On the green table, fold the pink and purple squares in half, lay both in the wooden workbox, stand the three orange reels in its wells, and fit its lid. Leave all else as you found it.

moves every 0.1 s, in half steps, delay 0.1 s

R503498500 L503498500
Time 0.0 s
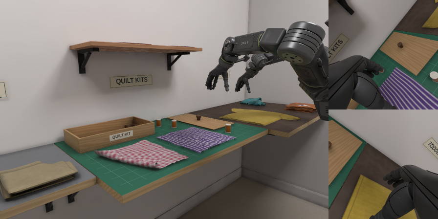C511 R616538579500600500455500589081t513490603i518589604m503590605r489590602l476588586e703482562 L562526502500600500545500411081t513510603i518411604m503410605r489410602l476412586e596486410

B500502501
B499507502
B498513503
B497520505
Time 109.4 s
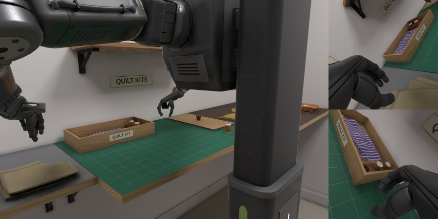C511 R510560529491600502404491525031t512518605i520561606m505561605r492534556l482533550e592469520 L406547404495595529516530406022t513478604i518444605m503443605r490443602l476441592e451485313

R632500487497498494500e644532442
R630502489497498494500e644542425
R629502487499498496500
R628502486497498494500e631558394
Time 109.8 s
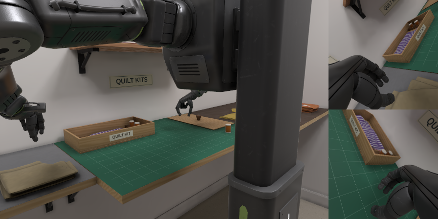C511 R530560527494600502403494525031t512518605i520561606m505561605r492534556l482533550e619476508 L406547404495595529516530406022t513478604i518444605m503443605r490443602l476441592e451485313

R628500483e615546386
R629500484497498494500e593520392
R635500487e574496398
R633500491500498494500e561488402
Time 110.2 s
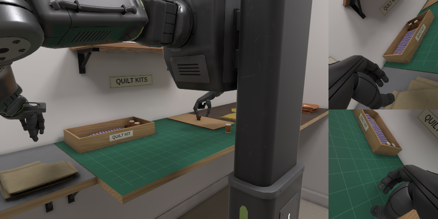C511 R553560524497600500403497524031t512518605i520561606m505561605r492534556l482533550e637482488 L407546404494595529516530406022t513478604i518444605m503443605r490443602l476441592e450485313

R626500493500498494500e550492408
R613500491
R588500493499500496500
R560500496
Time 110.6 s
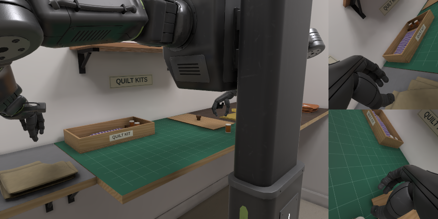C511 R575560523499600500403499523031t512518605i520561606m505561605r492534556l482533550e645481472 L407546404494595529516530406022t513478604i518444605m503443605r490443602l476441592e450485314

R531500498
hold
hold
hold
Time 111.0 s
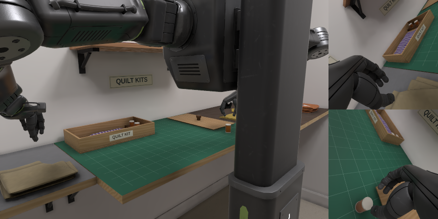C511 R581560522500600500403500524031t512518605i520561606m505561605r492534556l482533550e646481469 L407546404494596529516530406022t513478604i518444605m503443605r490443602l476441592e450485313

hold
hold
R500500500
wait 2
R500508500t500495500i500505500m500505500
R500520500
R500538500t500495500
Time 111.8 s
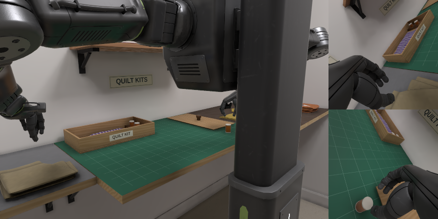C511 R581561522500600500403500524036t512515605i520564606m505564605r492534556l482533550e645482470 L407546404494596529516530406022t513478604i518444605m503443605r490443602l476441592e450485313

R500550500
R501556501m500501500
R501550501
R500536500e488500528
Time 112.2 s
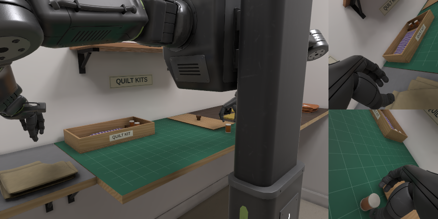C511 R580570522500600500403500524042t512512605i520566606m505566605r492534556l482533550e643484475 L407546404494596529516530406022t513478604i518444605m503443605r490443602l476441592e450485313

R501522499e490496524
R501512499
R501504499
hold
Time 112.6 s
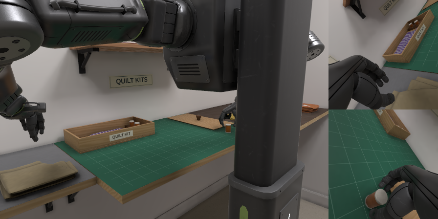C511 R581574522500600500403500524042t512512605i520566606m505567605r492534556l482533550e642483478 L406546404494596529516530406022t513478604i518444605m503443605r490443602l476441592e450485313

hold
Rt500505500i500495500m500495500
hold
Rt500506500i500494500m500495500
Rt500505500i500494500m500495500
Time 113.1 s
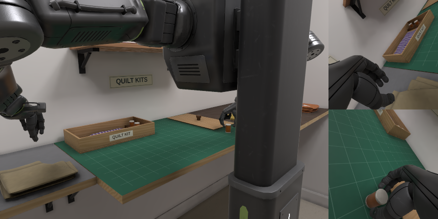C511 R581574522500600500403500524034t512516605i520562606m505562605r492534556l482533550e642483478 L407546404494596529516530406022t513478604i518444605m503443605r490443602l476441592e450485313

Rt500505500i500494500m500495500
Rt500505500i500494500m500495500
Rt500505500i500494500m500495500
Rt500501500i500498500m500499500
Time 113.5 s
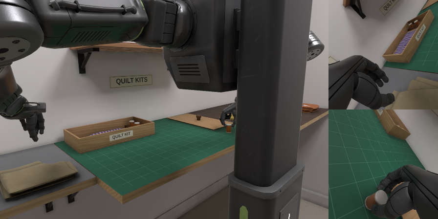C511 R581574522500600500403500524024t512520605i520556606m505557605r492534556l482533550e642483478 L407546404494596529516530406022t513478604i518444605m503443605r490443602l476441592e450485313

Rt501507498i499497499m500498499r500500499
Rt501513496i499495498m500495498r500500498l501501498
Rt502517495i499492497m500493497r500500497
Rt501515496
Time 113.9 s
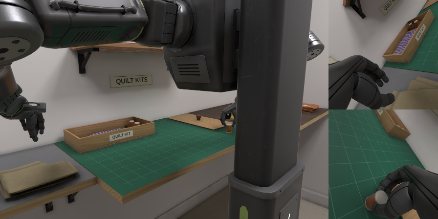C511 R581574522500600500403500524022t513522604i520555606m505557605r492534554l482533549e642483478 L407546404494596529516530406022t513478604i518444605m503443605r490443602l476441592e450485313

Rt501515496i498491497m500492497r500500498l500500498
Ri498492498r500500498
Rr500500498l500500498
hold
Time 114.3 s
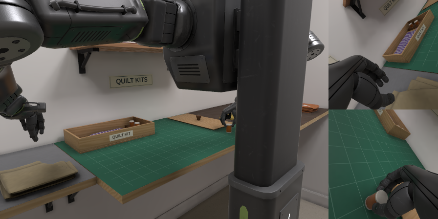C511 R581574522500600500403500524021t512522604i520554605m505556605r492533551l482533546e642483478 L407546404494596529516530406022t513478604i518444605m503443605r490443602l476441592e450485313

Rr500500498l500501498
hold
R500496500
R499488499r500501498l500501498
R487476498
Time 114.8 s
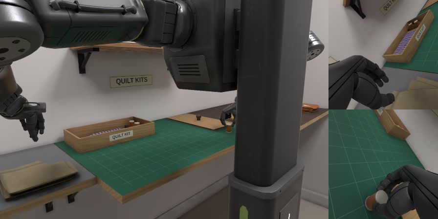C511 R580574522500600500403500524021t512522604i520554605m505556605r492534549l482535544e642483478 L407546404494596529516530406022t513478604i518444605m503443605r490443602l476441592e450485313

R472462499
R446452499
R424450501t502515496r499501499
R405450499
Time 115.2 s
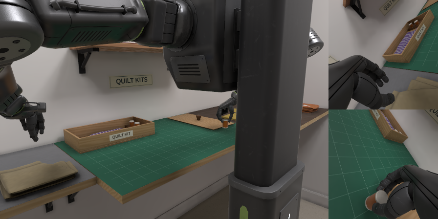C511 R572566523500600500403500524021t512522604i520554605m505556605r492535547l482535543e641479481 L407546404494595529516530406022t513478604i518444605m503443605r490443602l476441592e450485313

R395450501
R391452499
R390458498500502500500
R387468498
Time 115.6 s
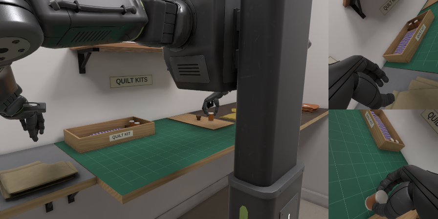C511 R553557523501600500403501523021t513522604i520554605m505556605r491535547l482535543e634478492 L406546404494596529516530406022t513478604i518444605m503443605r490443602l476441592e450485313

R385480499
R384488500
R383494499e406504582
R383498499e398500576
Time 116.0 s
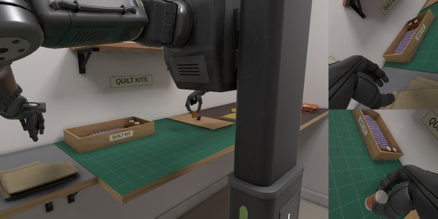C511 R531555523501600499403501524021t513522604i520554605m505556605r491535547l482535543e620480507 L406547404494596529516530406022t513478604i518444605m503443605r490443602l476441592e450485313

R383498499501502501500
R383498499
R383498499
R383498499500502503500
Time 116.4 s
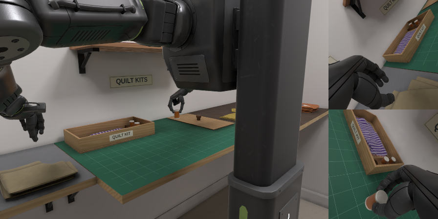C511 R509555523501600500403501524021t513522604i520554605m505556605r491535547l482535543e600480518 L406547404494596529516530406022t513478604i518444605m503443605r490443602l476441592e450485313

R385500499
R388500499e388508522
R391502499e389504515
R400504499
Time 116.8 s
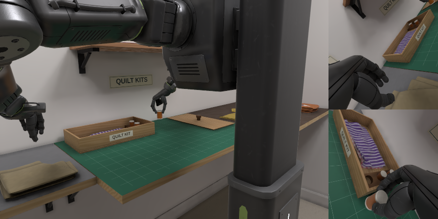C511 R488555523501600499403501525021t513522604i520554605m505556605r491535547l482535543e579482523 L406547404494596529516530406022t513478604i518444605m503443605r490443602l476441592e451485313

R408504500
R428504500500502500500
R450504500
R473502501
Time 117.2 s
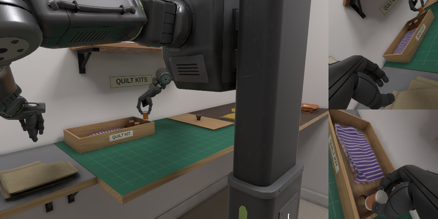C511 R473556523501600499403501526021t513522604i520554605m505556605r491535547l482535543e565483523 L406547404494596529516530406022t513478604i518444605m503443605r490443602l476441592e451485313

R490500501
R499500501
hold
hold
hold
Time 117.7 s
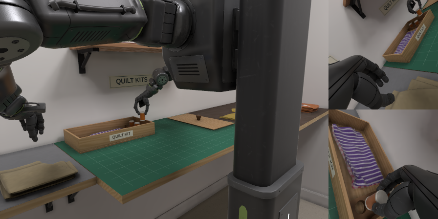C511 R471556523501600499403501526021t513522604i520554605m505556605r491535547l482535543e563484522 L406547404494596529516530406022t513478604i518444605m503443605r490443602l476441592e451485313

hold
hold
R506498500
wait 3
R503508500
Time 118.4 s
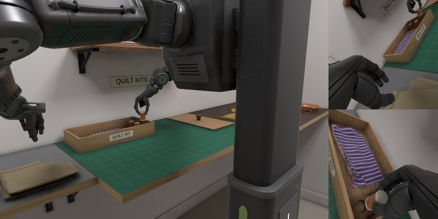C511 R471556523501600499403501526021t513522604i520554605m505556605r491535547l482535543e563484522 L406547404494596529516530406022t513478604i518444605m503443605r490443602l476441592e451485313

R503520500
R501538499
R500552500
R500554500
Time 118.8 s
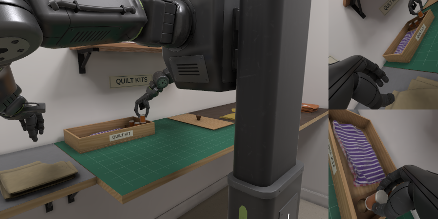C511 R471563523501600499403501526021t513522604i520554605m505556605r491535547l482535543e562488522 L406547404494596529516530406022t513478604i518444605m503443605r490443602l476441592e451485313

R503548500
R503538500
R504532499
R503522500e492508497
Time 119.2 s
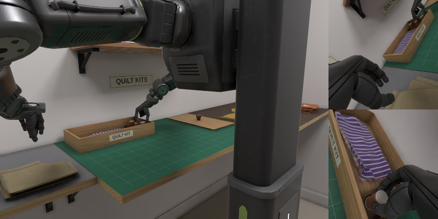C511 R471570523501600499403501526021t513522604i520554605m505556605r491535547l482535543e560492521 L406547404494596529516530406022t513478604i518444605m503443605r490443602l476441592e451485313

R503514500
hold
hold
hold
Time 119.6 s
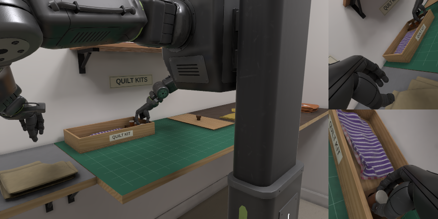C511 R471572523501600499403501526021t513522604i520554605m505556605r491535547l482535543e560493520 L406547404494596529516530406022t513478604i518444605m503443605r490443602l476441592e451485313

Rt500511497i499494498m499494498r500501500
Rt500504499i500498499m500498499
Rt500499500i500501500m500501500r500499500
Rt500499500i500502500r500499500
Rt500499500i500502500m500502500
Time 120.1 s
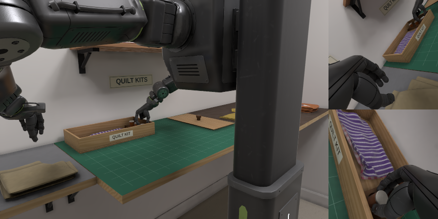C511 R471572523501600499403501526024t512520604i520556605m505558605r491535547l482535543e560493520 L406547404494596529516530406022t513478604i518444605m503443605r490443602l476441592e451485313

Rt500498500i500502500m500503500
Rt500497500i500503500m500504500
Ri500504500m500502500r500500501l500499501
Rr500500503
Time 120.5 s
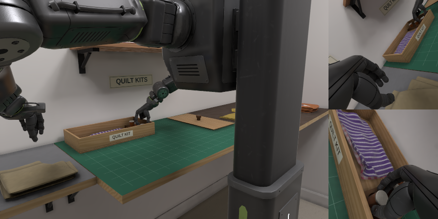C511 R471572523501600499403501526031t512517604i520560605m505561605r492535548l482535543e560493520 L406547404494596529516530406022t513478604i518444605m503443605r490443602l476441592e451485313

Rt501500500r500501504l500498504
Rr500499505
Rr500499503l501499505
Rr500500502
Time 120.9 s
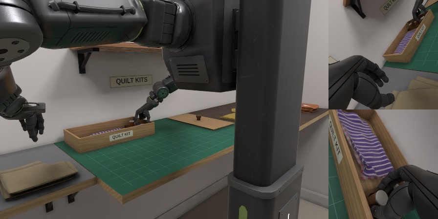C511 R471572523501600499403501526031t513517604i520561605m505561605r492534552l482533547e560493520 L406547404494596529516530406022t513478604i518444605m503443605r490443602l476441592e451485313

Rr500500502l501500503
hold
Rr500500502l500500501
hold
R503488500r500500501
R504474499
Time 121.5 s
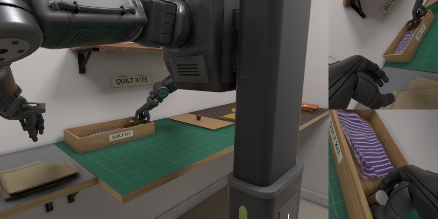C511 R471572523501600499403501526031t513518604i520561605m505561605r492534555l482533550e560492520 L406547404494596529516530406022t513478604i518444605m503443605r490443602l476441592e451485313

R508456503500504500500
R518444510501508501500
R536448526501516501500
R554460536500526500500
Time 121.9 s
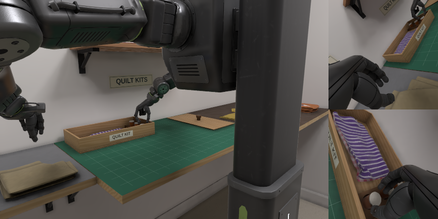C511 R473565524500600500404500529031t513518604i520561605m505561605r492534555l482533550e565488522 L406547404495595529516530406022t513478604i518444605m503443605r490443602l476441592e451485313

R573478550500536500500e562490504
R582490557500542500500e568492501
R588498563500544500500
R588500563500544500500
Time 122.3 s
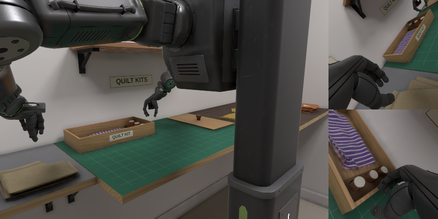C511 R486561533500600500413500550031t513518604i520561605m505561605r492534555l482533550e577487522 L406547404494595529516530406022t513478604i518444605m503443605r490443602l476441592e451485313

R589498564500544500500
R591500563500544500500
R589500561500544500500
R589500561500546500500e548494490
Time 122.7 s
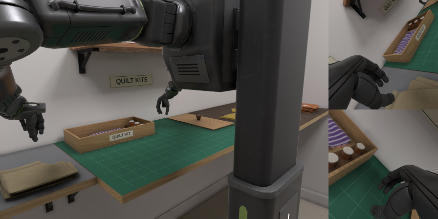C511 R502561545500600499431500572031t513518604i520561605m505561605r492534555l482533550e589487521 L406547404494595529516530406022t513478604i518444605m503443605r490443602l476441592e451485313

R589498561500546500500e541488491
R588498563501544499500
R589498561501544499500
R589498561500544500500
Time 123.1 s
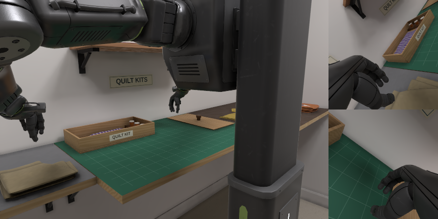C511 R518561557500600500454500589031t513518604i520561605m505561605r492534555l482533550e597486519 L406547404494596529516530406022t513478604i518444605m503443605r490443602l476441592e451485313

R591500563500546500500
R588500563500546500500
R588498563501546499500
R586498561501544499500
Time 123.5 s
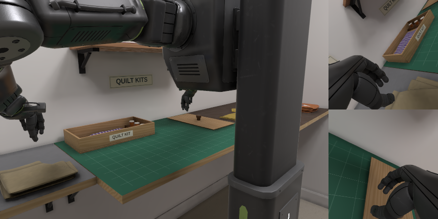C511 R534561568499600499481501598031t513518604i520561605m505561605r492534555l482533550e603485516 L406547404494596529516530406022t513478604i518444605m503443605r490443602l476441592e451485313

R584498558500542500500
R577500551500538500500e503496500
R557498539500528500500
R539498526501520499500
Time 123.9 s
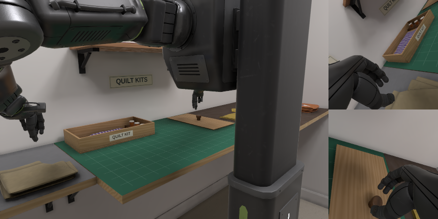C511 R549561579499600499507501600031t513518604i520561605m505561605r492534555l482533550e604485516 L406546404494596529516530406022t513478604i518444605m503443605r490443602l476441592e451485313

R521498513
hold
hold
hold
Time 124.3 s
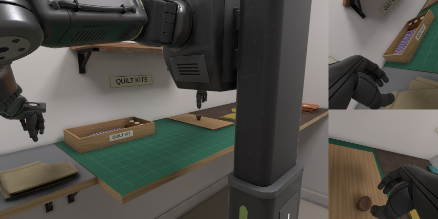C511 R552561581500600500513500599031t513518604i520561605m505561605r492534555l482533550e604485516 L406547404494596529516530406022t513478604i518444605m503443605r490443602l476441592e451485313

hold
hold
hold
R500498497
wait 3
R500512500t500494500i500506500m500505500
R501526499
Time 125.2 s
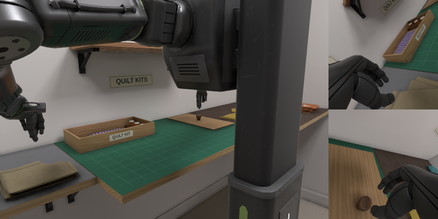C511 R552561581500600500513500599033t513517604i520562605m505562605r492534555l482533550e604485516 L406547404494596529516530406022t513478604i518444605m503443605r490443602l476441592e451485313

R501548499
R501564499t500498500m500502500
R501566499
R500558497
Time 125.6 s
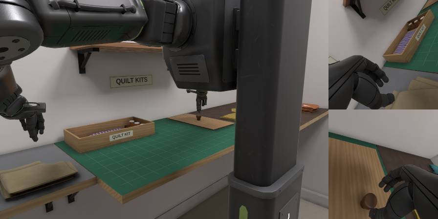C511 R552570581500600500513500599042t513512604i520567605m505566605r492534555l482533550e600489517 L406547404494596529516530406022t513478604i518444605m503443605r490443602l476441592e451485313

R501540499
R501526499
hold
hold
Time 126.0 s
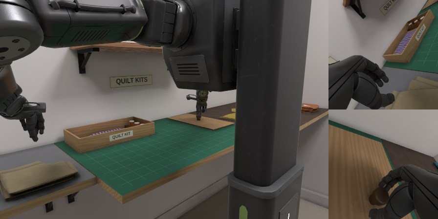C511 R552577581500600500513500599043t513512604i520567605m505567605r492534555l482533550e598492517 L406547404494596529516530406022t513478604i518444605m503443605r490443602l476441592e451485313

hold
Rt500503500i500497500m500497500
Rt500506500i500495500m500495500
Ri500495500m500495500
Rt500505500i500495500m500495500
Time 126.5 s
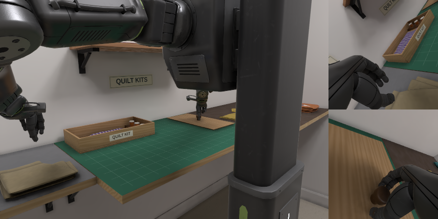C511 R552577581500600500513500599034t513516604i520563605m505562605r492534555l482533550e598492517 L406547404494596529516530406022t513478604i518444605m503443605r490443602l476441592e451485313

Rt500504500i500495500m500495500
Rt500504500i500495500m500495500
Rt500504500i500494500m500495500
Rt500504500i500494500m500495500
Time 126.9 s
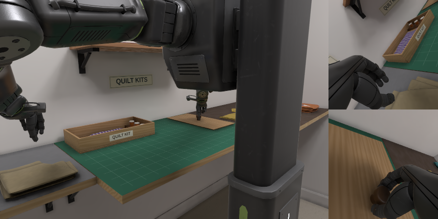C511 R552577581500600500513500599024t513521605i520557606m505556605r492534555l482533550e598492517 L406547404494596529516530406022t513478604i518444605m503443605r490443602l476441592e451485313

Rt500504500i499499500m500495500
Rt500499500m500495500
Rt500503499i499496499m500499499
Rt500510497i499491498m500496498r500500499l500500499
Rt501515496i499490497m500495497r500500497l501500498
Ri499492498
